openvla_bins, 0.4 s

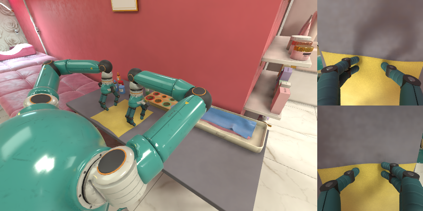R -111 74 761, -4 87 49, -61 37 -71, 49, tips 0 -34 146, 12 33 147, -12 33 147. L -288 1 883, -4 87 49, 61 -37 70, 50, tips 0 34 145, 12 -33 147, -12 -33 146. Base. Camera 503, -2 -83 -55

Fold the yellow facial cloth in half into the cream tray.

127 130 128 128 128 128 100 128 128 128 128 128 128 128 128 128 127 130 128 128 128 128 101 128 128 128 128 128 128 128 128 128 128 128 128
